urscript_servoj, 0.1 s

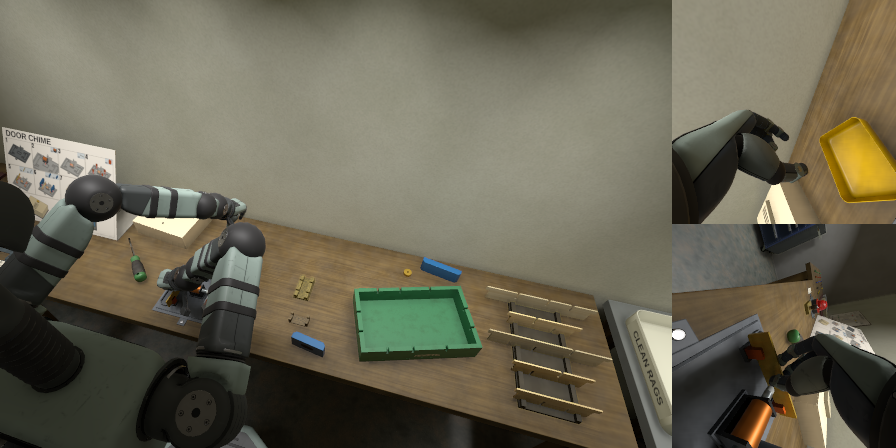R joints 107 -9 42 98 0 17 -91, 423 160 42, 40 10 -91, -11 99 6, 1, tips 10 32 105, 21 46 105, 1 45 105, -9 36 47. L joints 122 -11 29 75 37 -5 -16, 636 54 149, 7 29 -96, -98 20 -1, 25, tips 12 -13 105, 13 -65 106, 5 -37 62, -8 -34 55. Torso joints 781. Base. Camera -40 -421 972, 67 15 -72, 26 -96 5
servoj([1.8647, -0.1610, 0.7372, 1.7130, 0.0056, 0.2892, -1.5940]) # right
rq_move(253) # right
set_thumb([0.010, 0.032, 0.105]) # right
set_index([0.021, 0.046, 0.105]) # right
set_middle([0.001, 0.045, 0.105]) # right
set_ring([-0.009, 0.036, 0.047]) # right
servoj([2.1236, -0.1986, 0.5022, 1.3059, 0.6376, -0.0856, -0.2823]) # left
rq_move(176) # left
set_thumb([0.012, -0.013, 0.105]) # left
set_index([0.013, -0.065, 0.106]) # left
set_middle([0.005, -0.037, 0.062]) # left
set_ring([-0.008, -0.034, 0.055]) # left
set_torso([0.781])
set_base([0.000, 0.000, 0.0000])

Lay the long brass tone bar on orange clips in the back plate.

servoj([1.8626, -0.1610, 0.7345, 1.7127, 0.0043, 0.2887, -1.5969]) # right
rq_move(242) # right
set_thumb([0.010, 0.030, 0.105]) # right
set_index([0.021, 0.049, 0.105]) # right
set_middle([0.001, 0.048, 0.105]) # right
servoj([2.1245, -0.1981, 0.5027, 1.3074, 0.6379, -0.0846, -0.2816]) # left
set_thumb([0.013, -0.013, 0.105]) # left
set_base([0.000, 0.000, -0.0002])
